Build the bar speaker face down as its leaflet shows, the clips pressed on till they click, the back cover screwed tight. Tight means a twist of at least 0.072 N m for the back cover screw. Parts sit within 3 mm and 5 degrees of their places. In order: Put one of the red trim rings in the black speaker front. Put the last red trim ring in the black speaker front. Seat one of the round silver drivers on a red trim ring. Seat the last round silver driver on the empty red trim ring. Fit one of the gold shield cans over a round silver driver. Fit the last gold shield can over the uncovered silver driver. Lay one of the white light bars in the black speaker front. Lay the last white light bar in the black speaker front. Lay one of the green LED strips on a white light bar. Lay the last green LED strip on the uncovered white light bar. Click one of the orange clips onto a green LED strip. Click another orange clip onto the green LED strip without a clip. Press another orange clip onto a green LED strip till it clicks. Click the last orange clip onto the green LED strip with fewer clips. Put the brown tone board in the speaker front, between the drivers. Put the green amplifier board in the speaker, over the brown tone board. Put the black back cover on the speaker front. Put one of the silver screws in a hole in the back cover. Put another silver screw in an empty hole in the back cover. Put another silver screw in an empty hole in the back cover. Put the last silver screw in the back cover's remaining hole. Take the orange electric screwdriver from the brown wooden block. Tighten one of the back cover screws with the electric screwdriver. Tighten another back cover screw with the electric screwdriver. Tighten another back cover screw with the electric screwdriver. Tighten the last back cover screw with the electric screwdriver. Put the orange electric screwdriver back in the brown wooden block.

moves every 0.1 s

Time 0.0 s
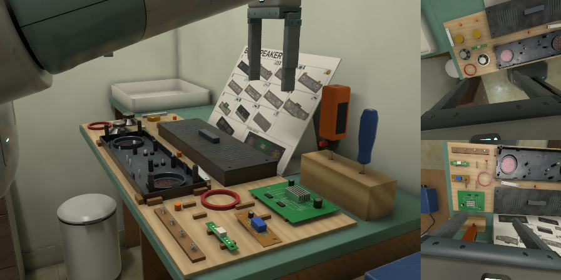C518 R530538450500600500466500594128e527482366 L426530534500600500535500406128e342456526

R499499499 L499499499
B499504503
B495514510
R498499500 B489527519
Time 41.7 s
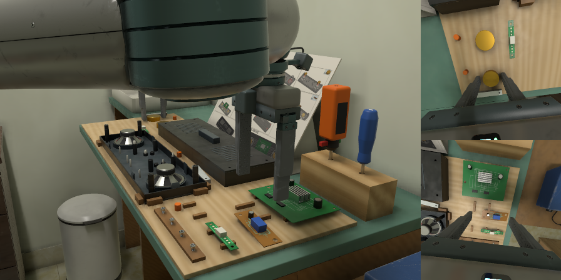C518 R520574405500600500543500410106e494504324 L451591584500600500410500456059e366517582

L499500500
hold
hold
hold
L499499500500500500476
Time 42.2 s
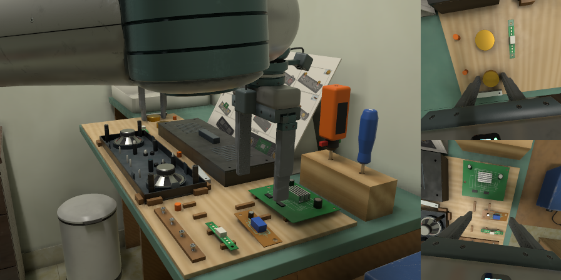C518 R520574405500600500543500410106e494503324 L451591584500600500410500456059e366517582

hold
hold
hold
L499490499
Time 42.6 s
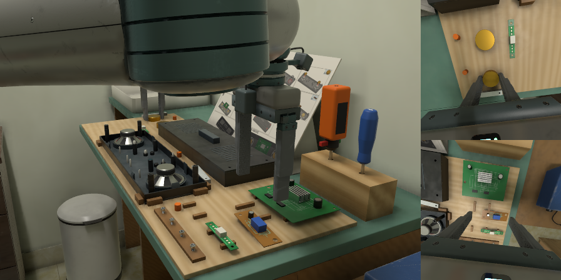C518 R520574405500600500543500410106e494503324 L451591584500600500410500456045e366517582

L499475499
L499459497
L498448492
L496451479e499477500
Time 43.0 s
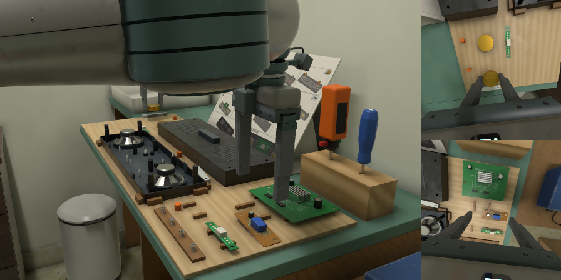C518 R520574405500600500543500410106e494503324 L451579583500600500410500456045e365513582

Re501500503 L494464460e499481501
L492479445
L491490435
L490495431
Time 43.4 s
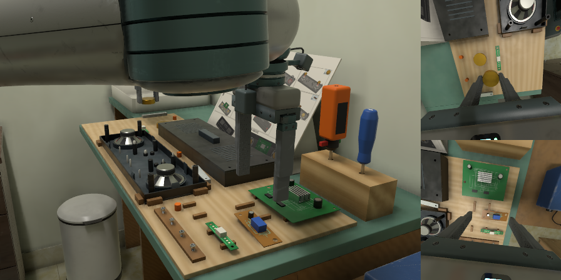C518 R520574405500600500543500410106e494503324 L449572566500600501410501456045e365508582

L490498429
L489499429
L490499429e519497494
L490499429
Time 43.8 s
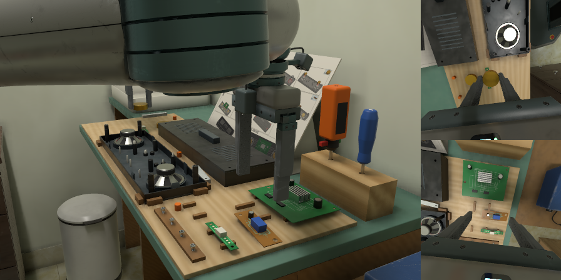C518 R520573405500600500543500410106e494503324 L446572541500600501410500456045e370507580

L490499428
L490501430
L490503433
L492508444
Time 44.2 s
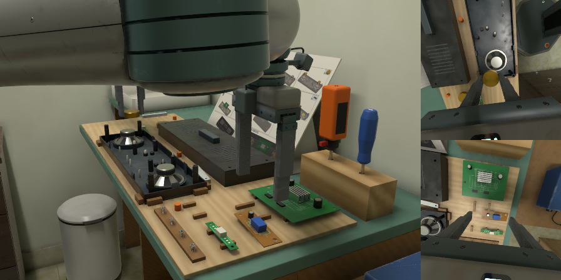C518 R520574405500600500543500410106e494503324 L443572522500600500410500456045e377507578

L493513459
L495514475
L497510488
hold
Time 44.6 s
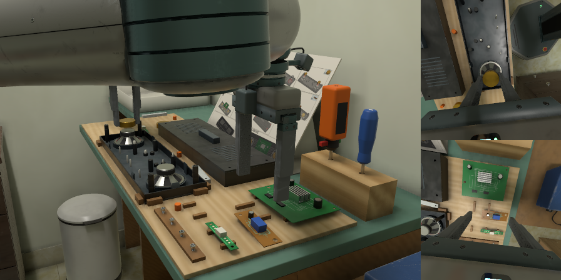C518 R520574405500600500543500410106e494503324 L442576514500600500410500456045e383509575

hold
hold
hold
L499505500
L499511501
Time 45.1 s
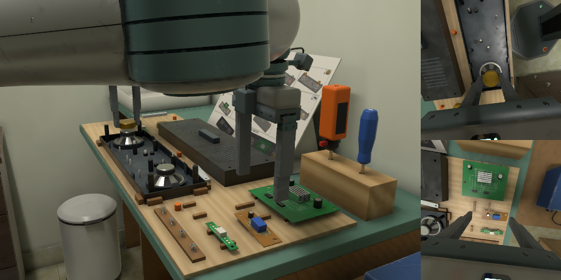C518 R520574405500600500543500410106e494503324 L442577514500600500410500456045e383510575

L499517501e503508498
L499518501
L499513500
hold
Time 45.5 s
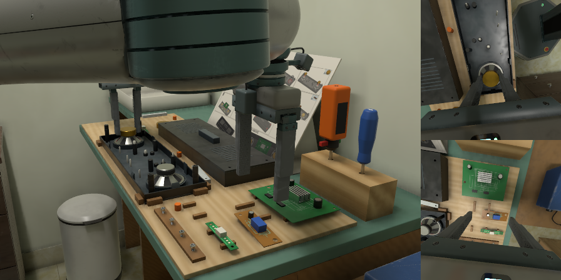C518 R520574405500600500543500410106e494503324 L442583514500600500410499456045e383512575

hold
hold
hold
hold
L499500501501501500510
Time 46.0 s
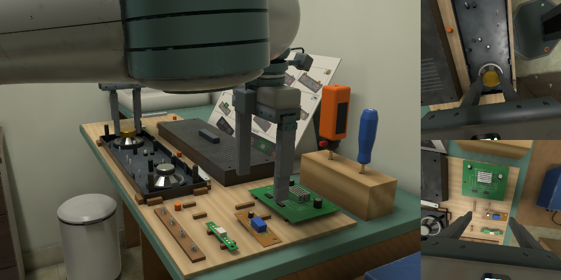C518 R520574405500600500543500410106e494503324 L442583514500600500410500456048e383512575

L499500501501501500505
hold
L499499500500500500500
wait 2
L499484502
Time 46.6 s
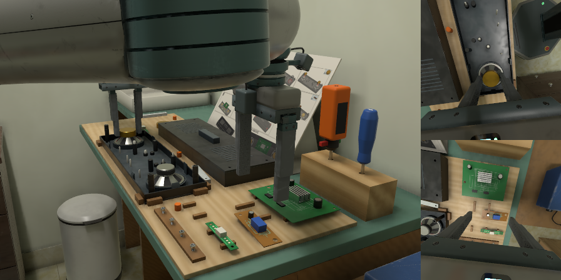C518 R520574405500600500543500410106e494503324 L442583514500600500410500457050e383512575

L501470506
L507466519500494499500
L512473533500487500500
L518484547500480500500
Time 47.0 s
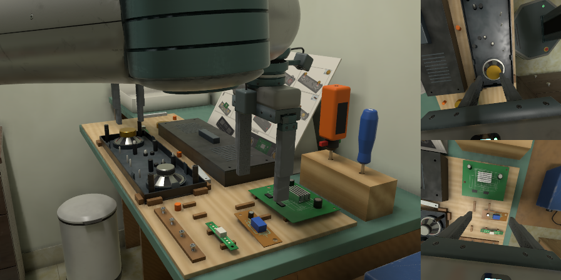C518 R520574405500600500543500410106e494503324 L445574520500600500413500450050e380507576

L521492557500477500510
L523497562500475500500
L524498563500475499500e490500504
L524499564500475499500e495500502
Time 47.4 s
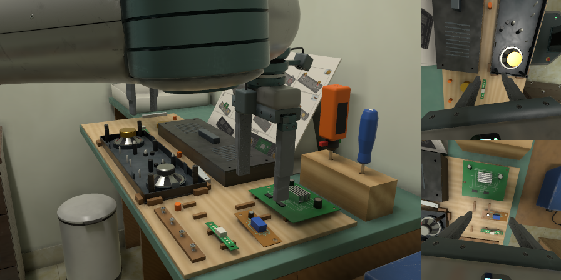C518 R520574405500600500543500410106e494503324 L452573537499600499427499431060e377507578

L524500563501475499500e500500500
L522505558501476499500e503503499
L519511550501478500500e505507498
L513518536501485500500e505511498
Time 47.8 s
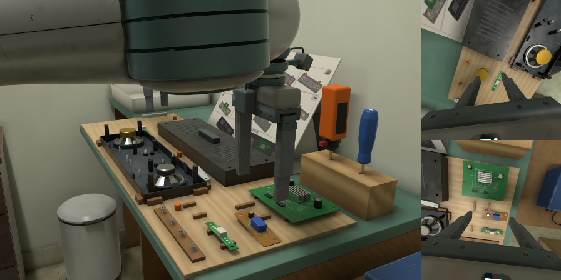C518 R520574405500600500543500410106e494503324 L459574555500600499448499415060e377508578

L508522523e505512498
L503519511
L501511505501499499500
hold
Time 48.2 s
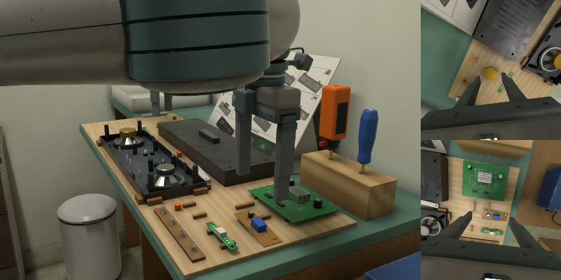C518 R520574405500600500543500410106e494503324 L462580561499600499454499411060e378511577

hold
hold
hold
hold
L499511500
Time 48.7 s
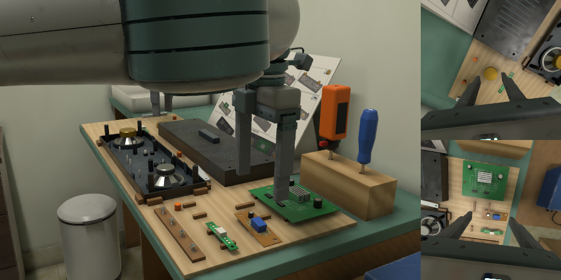C518 R520574405500600500543500410106e494503324 L462580561500600500454500411060e378511577

L500523500
L500530500
L500528500
L499519500
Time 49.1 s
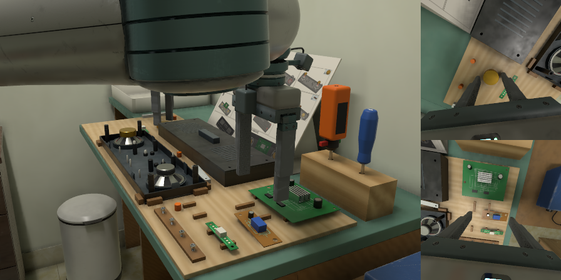C518 R520574405500600500543500410106e494503324 L462589561500600500454500411060e378515577

L498511500
hold
hold
hold
hold
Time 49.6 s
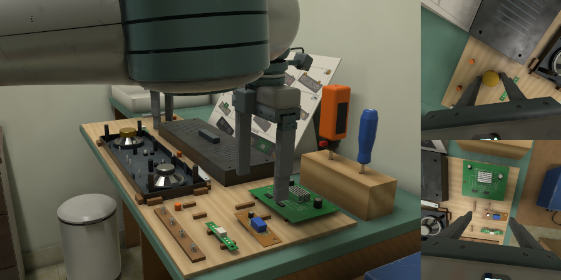C518 R520574405500600500543500410106e494503324 L462591561500600500454500411060e378517577

L499499500500500500475
hold
hold
hold
L499490500
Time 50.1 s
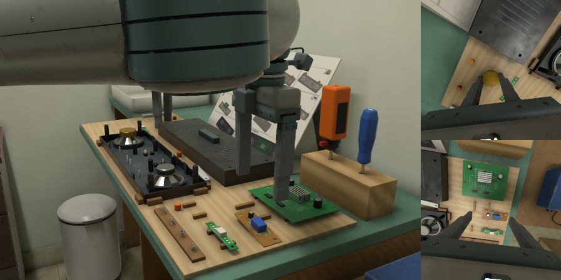C518 R520574405500600500543500410106e494503324 L462591561500600500454500411045e378517577

L499474500
Re501499502 L500459493e503478499
L501452481500499500500
L502458464
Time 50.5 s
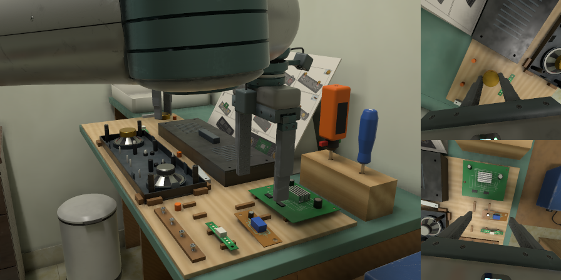C518 R520574405500600500543500410106e494503324 L462581560500600500454500411045e378512577

L505473447500498500500
L506487436500498500500
L508496429500498500500e532498484
Re502502503 L508499427499497500500e535497481
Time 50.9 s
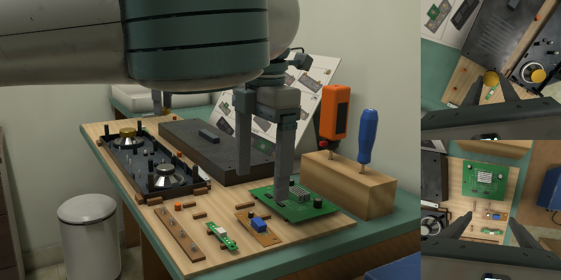C518 R520574405500600500543500410106e494503324 L464575542500600501456501410045e385508574

L507500426
L507501426499497500500
L507500425
L508500425499498500500
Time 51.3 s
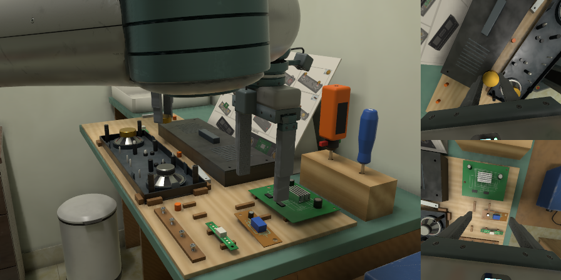C518 R520574405500600500543500410106e494503324 L467575518500600500459501409045e397507567

L508501426499498500500
L507501426500497500500e543498463
L507501426500497500500
L507500426500497500500
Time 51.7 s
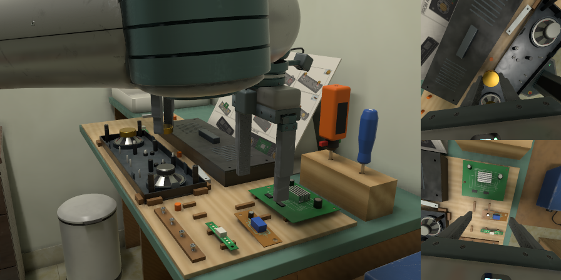C518 R520574405500600500543500410106e494504324 L470576494500600501462500408045e411507555

L508500426
L507500426499498500500
L507501426499498499500
L507500427499497499500
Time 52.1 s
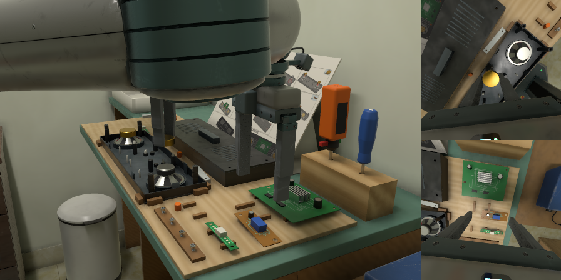C518 R520574405500600500543500410106e494504324 L473576468500600500464500407045e426507536

L507500430e533499446
L506500438500498500500
L505500449
L503500464
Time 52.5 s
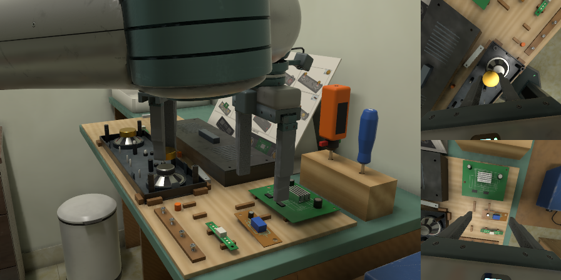C518 R520574405500600500543500410106e494504324 L475577451499600501466500406045e433507524

L501500480499499499500
hold
hold
hold
